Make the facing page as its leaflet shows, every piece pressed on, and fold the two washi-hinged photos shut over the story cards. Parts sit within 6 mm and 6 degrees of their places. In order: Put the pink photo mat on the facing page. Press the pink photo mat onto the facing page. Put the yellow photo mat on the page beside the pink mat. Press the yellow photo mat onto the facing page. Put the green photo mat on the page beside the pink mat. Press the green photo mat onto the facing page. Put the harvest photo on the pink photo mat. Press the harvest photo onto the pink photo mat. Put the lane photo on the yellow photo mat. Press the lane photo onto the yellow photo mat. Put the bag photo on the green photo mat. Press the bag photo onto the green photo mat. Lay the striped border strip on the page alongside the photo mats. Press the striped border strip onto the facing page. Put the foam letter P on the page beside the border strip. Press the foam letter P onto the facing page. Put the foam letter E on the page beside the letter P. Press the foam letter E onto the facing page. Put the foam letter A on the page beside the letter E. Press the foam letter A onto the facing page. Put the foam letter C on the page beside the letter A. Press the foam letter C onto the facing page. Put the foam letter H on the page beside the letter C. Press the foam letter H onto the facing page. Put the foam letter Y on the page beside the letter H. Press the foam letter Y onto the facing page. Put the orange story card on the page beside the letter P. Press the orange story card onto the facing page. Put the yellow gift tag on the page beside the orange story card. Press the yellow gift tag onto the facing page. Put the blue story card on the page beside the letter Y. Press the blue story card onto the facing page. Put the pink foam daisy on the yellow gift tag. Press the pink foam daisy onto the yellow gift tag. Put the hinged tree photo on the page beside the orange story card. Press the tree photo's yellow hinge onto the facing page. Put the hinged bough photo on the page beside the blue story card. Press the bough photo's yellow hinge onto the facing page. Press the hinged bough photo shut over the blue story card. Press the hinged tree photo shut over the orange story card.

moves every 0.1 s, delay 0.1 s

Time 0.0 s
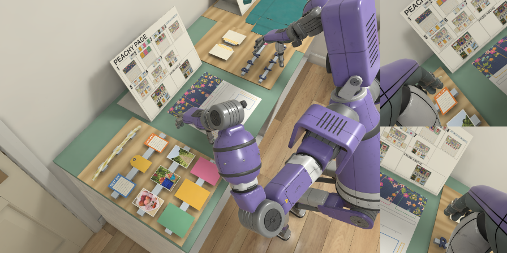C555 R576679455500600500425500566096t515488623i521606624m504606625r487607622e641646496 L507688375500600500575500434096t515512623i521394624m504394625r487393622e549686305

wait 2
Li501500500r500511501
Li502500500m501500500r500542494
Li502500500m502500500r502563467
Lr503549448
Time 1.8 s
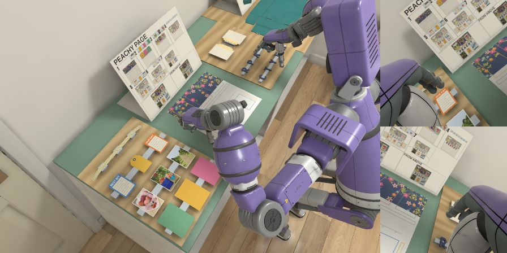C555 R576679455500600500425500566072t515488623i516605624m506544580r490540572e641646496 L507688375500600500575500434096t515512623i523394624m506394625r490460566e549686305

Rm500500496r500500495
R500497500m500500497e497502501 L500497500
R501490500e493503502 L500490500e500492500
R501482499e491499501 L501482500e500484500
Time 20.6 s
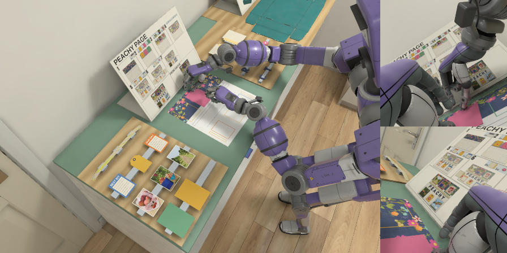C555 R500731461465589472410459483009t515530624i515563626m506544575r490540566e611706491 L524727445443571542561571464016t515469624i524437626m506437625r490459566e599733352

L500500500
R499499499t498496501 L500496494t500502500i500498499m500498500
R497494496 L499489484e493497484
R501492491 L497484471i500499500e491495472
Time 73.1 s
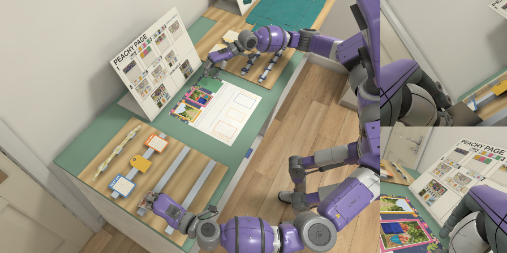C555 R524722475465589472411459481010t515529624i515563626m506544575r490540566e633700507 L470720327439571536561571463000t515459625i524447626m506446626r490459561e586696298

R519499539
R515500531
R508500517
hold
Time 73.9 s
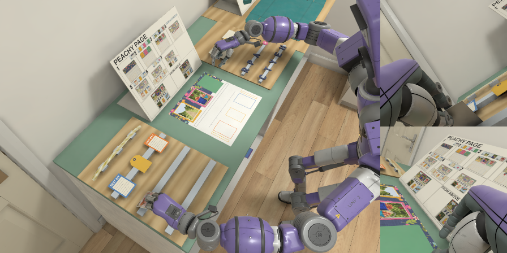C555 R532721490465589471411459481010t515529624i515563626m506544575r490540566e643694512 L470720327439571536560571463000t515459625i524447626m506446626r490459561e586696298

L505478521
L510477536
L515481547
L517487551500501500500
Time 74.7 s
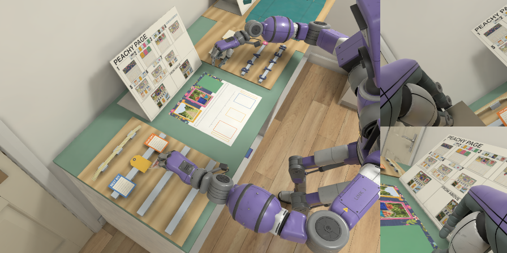C555 R532721490465589471411459481010t515529624i515563626m506544575r490540566e643694512 L480708357439570537560571463000t515459625i524447626m506446626r490459561e585678292

L520500553
L520501553e483482522
L521501554e482485526
L520501553e482490529
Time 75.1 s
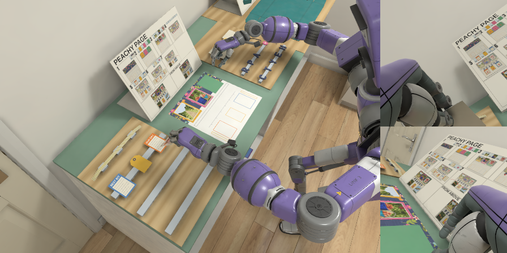C555 R532721490465589471411459481010t515529624i515563626m506544575r490540566e643694512 L489708382440571537560571463000t515459625i524447626m506446626r490459561e578668299

L520501554e483494531
L520502554e483495535
L521502555500501500500e484498537
L521503554e486500538
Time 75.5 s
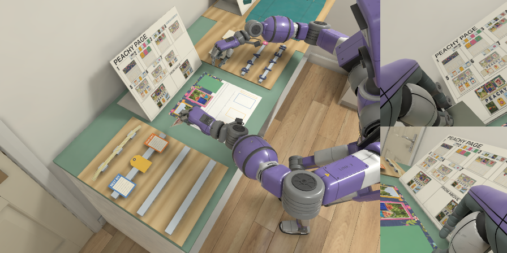C555 R532721490465589471411459481010t515529624i515563626m506544575r490540566e643694512 L497708405440571537560570462000t515459625i524447626m506446626r490459561e571665312

L521503555e487501543
L521503554e490502543
L521505554e492505546
L521505553500501500500e495505545
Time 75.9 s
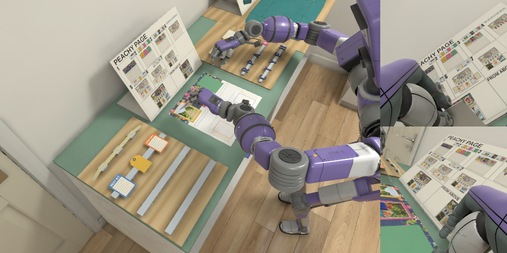C555 R532721490465589471411459481010t515529624i515563626m506544575r490540566e643694512 L506710428440571537560570462000t515459625i524447626m506446626r490459561e565666329

L521506553e498507547
L521505553e501510548
L522506553e504511549
L523508553e508512550
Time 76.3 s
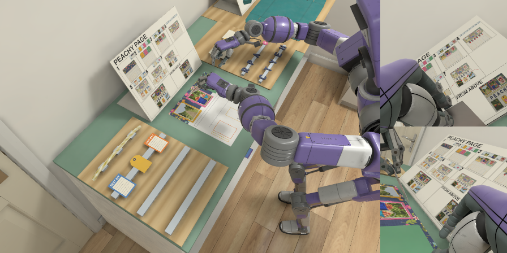C555 R532721490465589471411459481010t515529624i515563626m506544575r490540566e643694512 L515712451441571538560570461000t515459625i524447626m506446626r490459561e564669349

L522508552e512519546
L519509543e513527536
L515509532e512527525
L509506518e508518514
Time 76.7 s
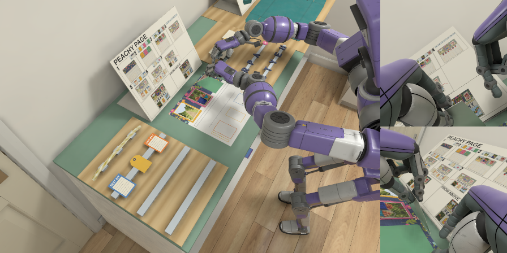C555 R532721491465589471411459481010t515529624i515563626m506544575r490540566e643694512 L523716471441571538560570461000t515459625i524447626m506446626r490459561e568677369

L504503507
hold
Lt500493498
L500500500500501500500
L500500500
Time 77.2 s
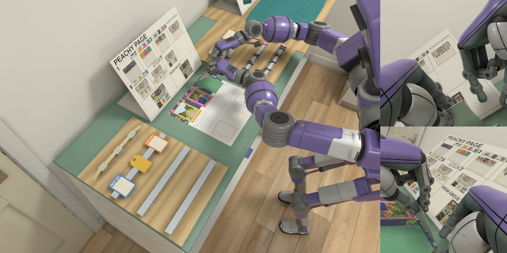C555 R532721490465589471411459481010t515529624i515563626m506544575r490540566e643694512 L525717474441571538560570461000t515459625i524447626m506446626r490459561e570681373

L500501499500499500500
L501506497502496499500
R498500500 L504511495502495499500e504517500
R491502499 L505514495e504522496
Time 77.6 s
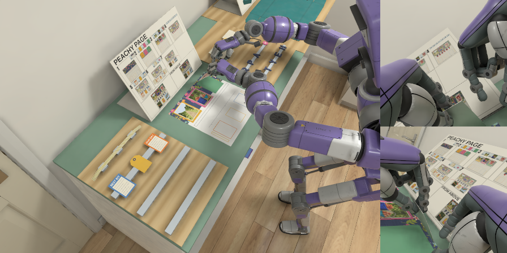C555 R532721490465589471411459481010t515529624i515563626m506544575r490540566e643694512 L525718473440571538561570463000t514459625i524447626m506446626r490459561e571682373

R483503496500499500500 L506513495e504522494
R477506490 L506513495e503519494
R474507485 L506511496e503515496
R474511481500499500500 L505512497e504514497
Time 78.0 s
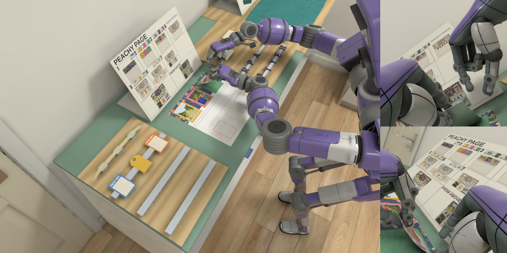C555 R525722489466589471411459480010t515529624i515563626m506544575r490540566e636698509 L528723471440571537562570465000t514459625i524447626m506446626r490459561e572691371

R477511482 L504509498e504513497
R482512484 L503510498e504513498
R489511489 L502509498e504512498
R495510495 L501507499e504511499
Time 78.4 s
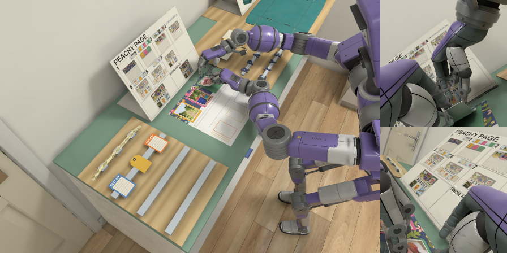C555 R516727481466589470411460479010t515529624i515563626m506544575r490540566e626702503 L530728470440571536562570465000t514459625i524447626m506446626r490459561e574697369

R498510499 L501506499e504509499
R500509500
R500507500
R500505500
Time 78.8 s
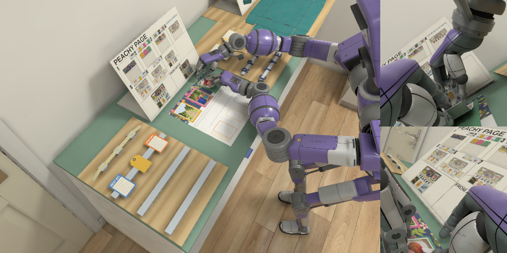C555 R514731480466589471411459479009t515529624i515563626m506544575r490540566e625704502 L530730470440571536562570465000t514459625i524447626m506446626r490459561e575700369

Lt500495498i499503499m500503499
Lt500499500i500501500m500501500
Lt500501500i500499500m500499500
Lt500501500i500498500m500498500
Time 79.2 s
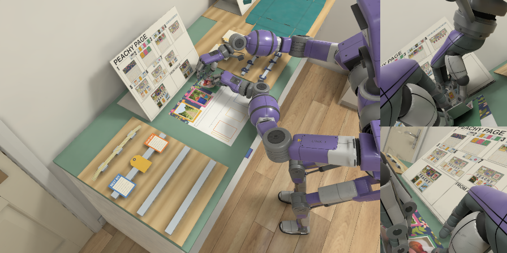C555 R514731480466589471411459480008t515531624i515563626m506544575r490540566e625704502 L530730470440571537562571465000t514459625i524447626m506446626r490459561e575700369

Rt499497501 Lt500502500i500497500m500497500
Lt500503500i500497500m500497500
Lt500508500i500494500m500494500r500500501
Rt499496501 Lt501509499i500494500r500501503
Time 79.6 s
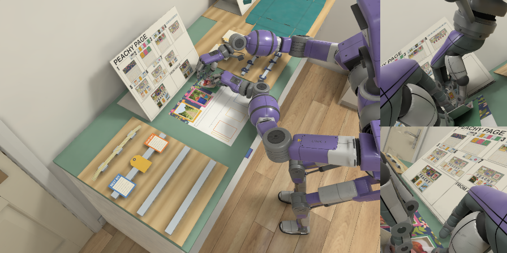C555 R514731480466589471411459480008t515531624i515563626m506544575r490540566e625704502 L530730470440571537562571465001t514461625i524445626m506444626r490459561e575700369

Lt501508498m500497499r500501504
Lt501506498
Rt498496501 Lr500500502
Li500500499
